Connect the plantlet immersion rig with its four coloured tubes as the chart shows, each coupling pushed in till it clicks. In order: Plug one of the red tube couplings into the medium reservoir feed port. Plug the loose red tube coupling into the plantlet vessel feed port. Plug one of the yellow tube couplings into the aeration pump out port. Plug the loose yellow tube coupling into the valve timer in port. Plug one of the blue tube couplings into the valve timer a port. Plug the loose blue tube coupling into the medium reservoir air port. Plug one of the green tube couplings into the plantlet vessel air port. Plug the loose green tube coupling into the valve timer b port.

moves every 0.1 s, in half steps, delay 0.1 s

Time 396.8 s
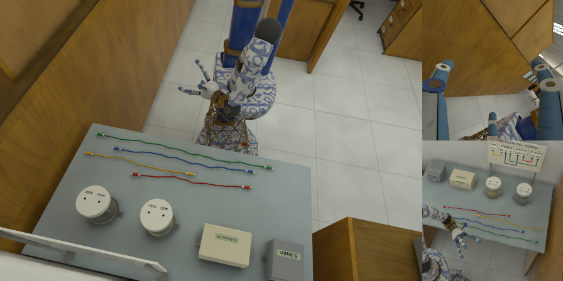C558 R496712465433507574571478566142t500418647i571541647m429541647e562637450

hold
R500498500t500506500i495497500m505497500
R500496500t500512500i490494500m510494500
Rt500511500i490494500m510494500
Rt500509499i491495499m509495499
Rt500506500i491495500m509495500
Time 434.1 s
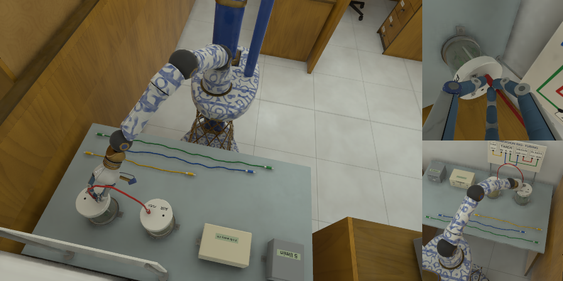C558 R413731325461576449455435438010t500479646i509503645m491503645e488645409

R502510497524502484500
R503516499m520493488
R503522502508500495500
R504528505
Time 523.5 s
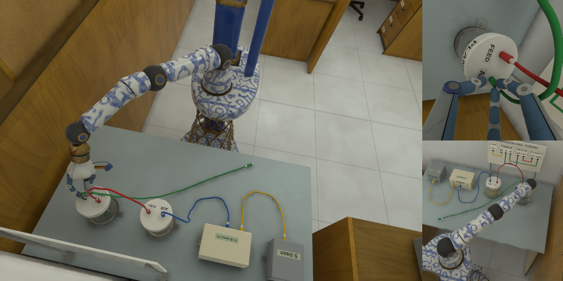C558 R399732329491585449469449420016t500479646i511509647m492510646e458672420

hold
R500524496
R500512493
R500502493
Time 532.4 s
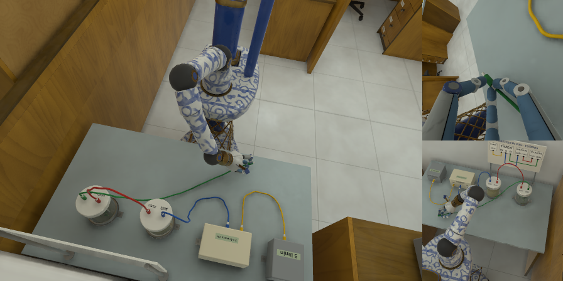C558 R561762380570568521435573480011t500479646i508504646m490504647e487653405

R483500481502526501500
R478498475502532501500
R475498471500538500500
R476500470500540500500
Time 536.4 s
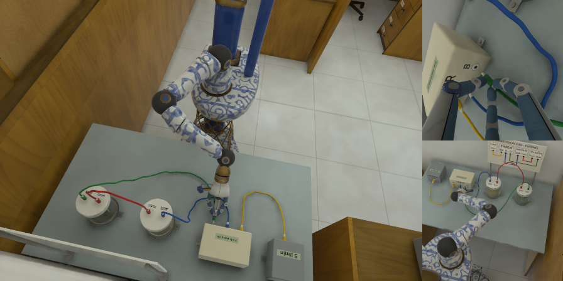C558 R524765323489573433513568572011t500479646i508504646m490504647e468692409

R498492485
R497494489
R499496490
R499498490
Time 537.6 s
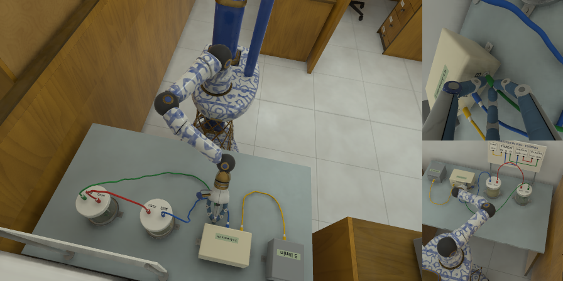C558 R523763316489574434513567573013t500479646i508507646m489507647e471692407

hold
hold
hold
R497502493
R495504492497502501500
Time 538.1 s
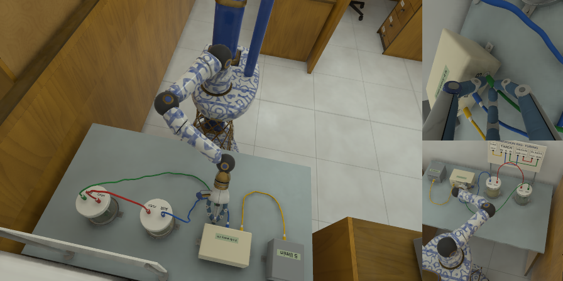C558 R523763316489574434513567573013t500479646i508507646m489507647e470692407

R495506492486502503500
R496504495476500505500
R496504495473500507500
R496504495471500506500
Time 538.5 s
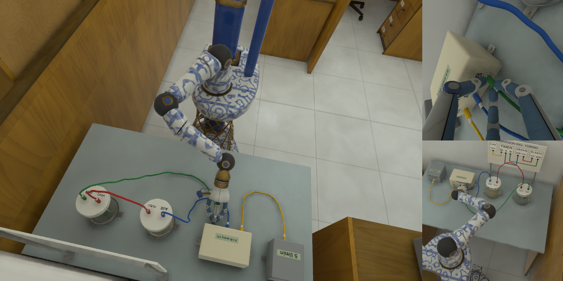C558 R523763316487566426512575565014t500479646i507508646m489508648e470694407

R498504496471500506500
R498502496471500506500
R497500489479500504500
R494496483
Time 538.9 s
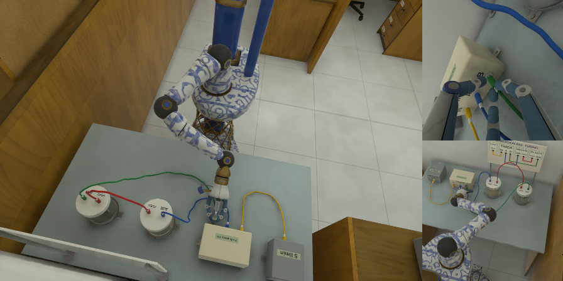C558 R523764316485550415509586550015t500479646i507509646m489509648e469702410

R493494477
R493494473
R491496472
R491494472
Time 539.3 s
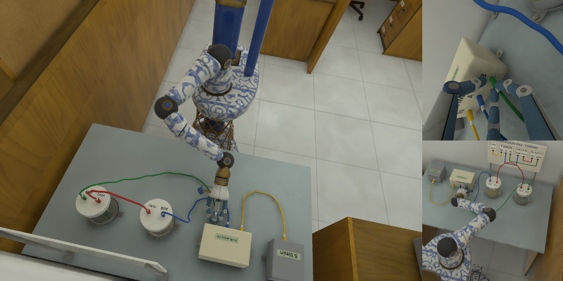C558 R522763315485550415509586549017t500479646i508511646m490511648e469702409

R491496472
hold
hold
hold
R496504484
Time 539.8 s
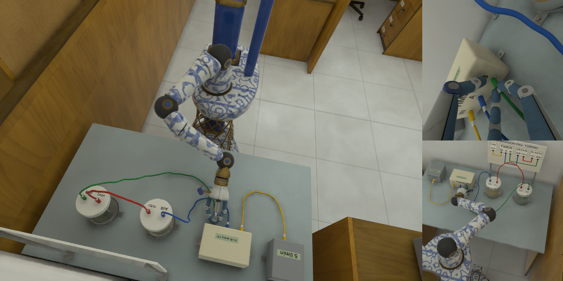C558 R522762314485551415509586550020t500479646i508514647m490514648e469701409

R498508492
R501510498
R502510504
R502506504
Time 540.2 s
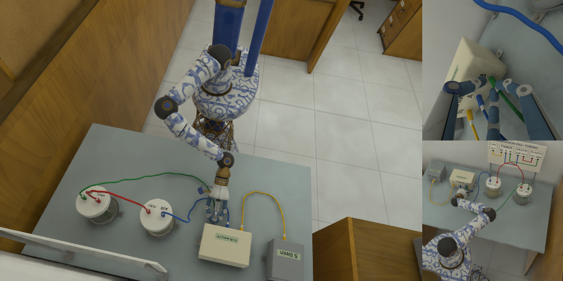C558 R522764315485550415509587549014t500479646i509508646m490508647e469702409

R502502504i484497492m513497494
hold
hold
Rt500499500i512506500m490506499
Rt500494501i519510500m483510499
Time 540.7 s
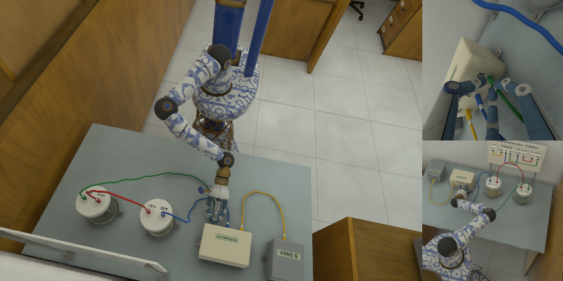C558 R523764315484549414509587548012t500479646i509506646m490506647e469703409

Rt500488500i527514499m475514498
R499498502t500484500i522512500m479511500
Rt500485500
Ri505503501m494504501
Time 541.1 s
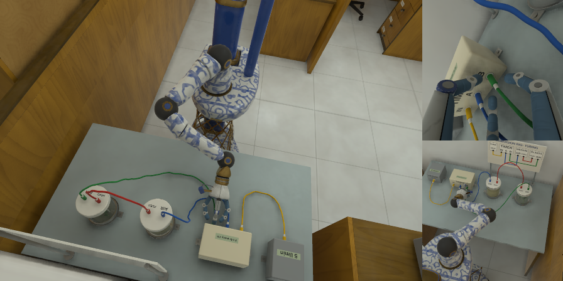C558 R523764316484549414509587548058t500465647i534519646m467518646e469703410

Ri501501501m497503501
Rm497502501
R501494503
R502484508
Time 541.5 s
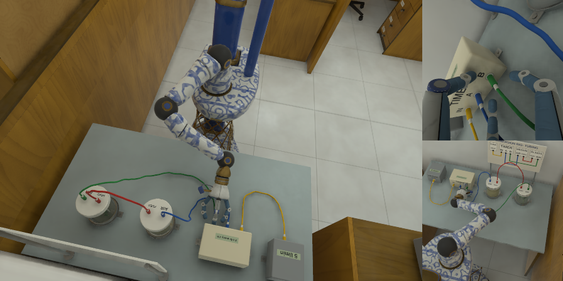C558 R523764316484549414509587548067t500459647i536521647m464521647e469702410

R506470522
R514454536
R522446553m501500500
R531442569m501499500
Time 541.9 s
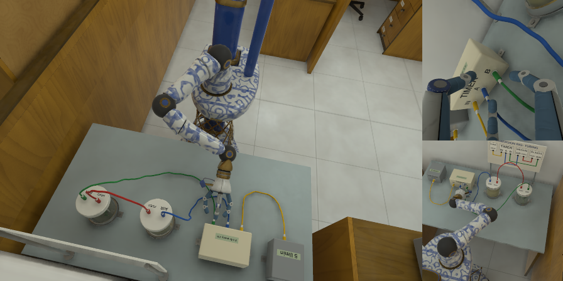C558 R525755323485549414509587548068t500459647i536521647m463522647e466698411

R540446582
R547452589m501499500
R553458592
R553460594
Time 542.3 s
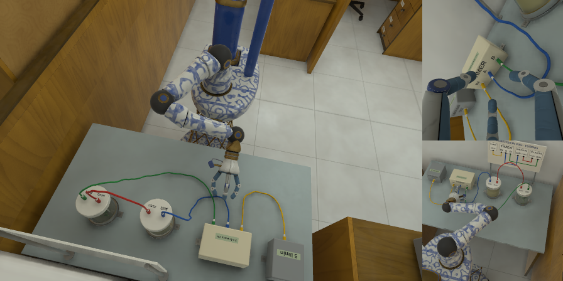C558 R534745341485549414509587548067t500459647i536521647m464521647e467694410

R551462591
R546466579
R536474561
R526482543
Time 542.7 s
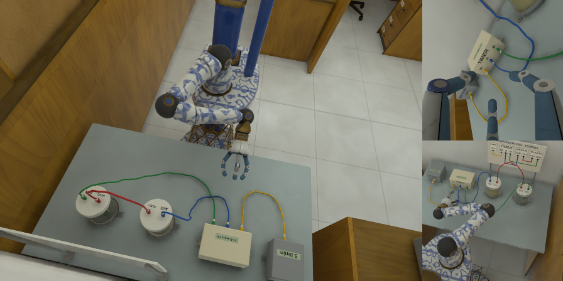C558 R543738357485549414509587548067t500459647i536521647m464521647e471694406

R513490524
R506496510
hold
hold
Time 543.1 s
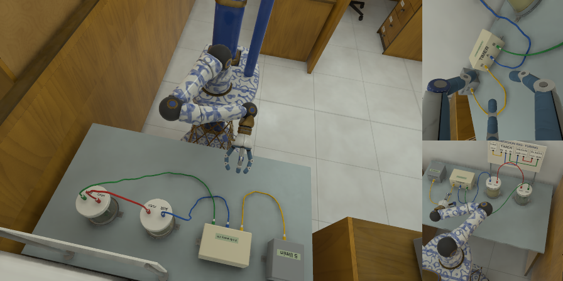C558 R545737361485549414509587548067t500459647i536521647m464521647e475694403

hold
hold
hold
hold
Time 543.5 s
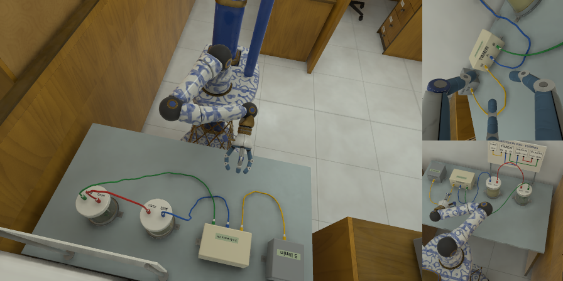C558 R545737361484549414509587548067t500459647i536521647m464521647e475695403

hold
hold
hold
hold
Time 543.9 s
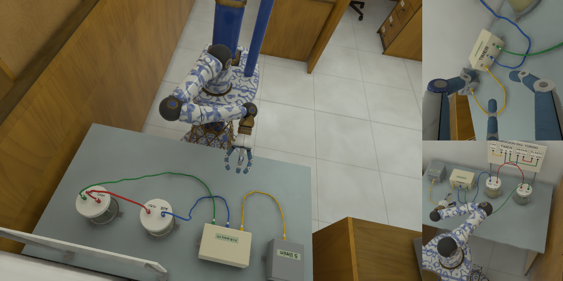C558 R545737361484549414509587548067t500459647i536521647m464521647e475695403

done
